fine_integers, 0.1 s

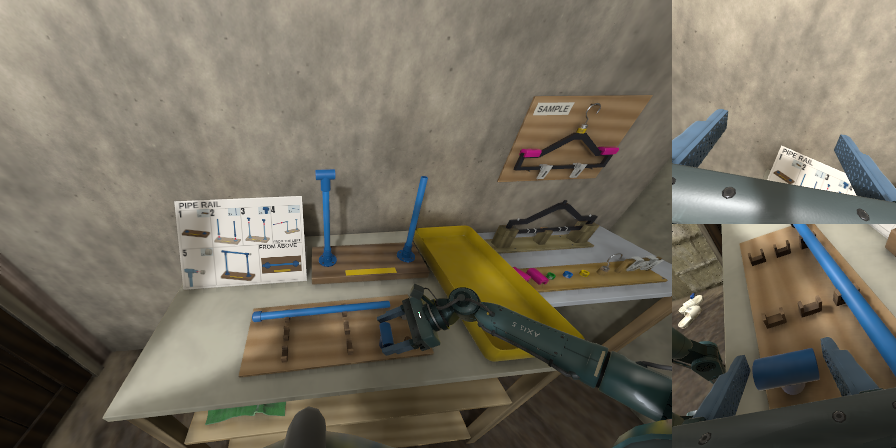R 418 -167 885, 9 80 -59, 99 -11 0, 74. L 430 471 1386, 98 18 -7, 19 -98 11, 110. Base. Head -6 34. Camera 117 -9 1443, 82 -9 -56, -10 -99 0
41836,-16709,88463,-17626,-15769,-8911,7373,42984,47065,138633,-22379,-3335,-21085,11000,0,0,0,-1034,5997

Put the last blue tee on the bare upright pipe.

41909,-16464,87350,-17654,-15781,-8914,7373,42987,47068,138631,-22377,-3335,-21086,11000,-4,-4,-1,-1054,5998
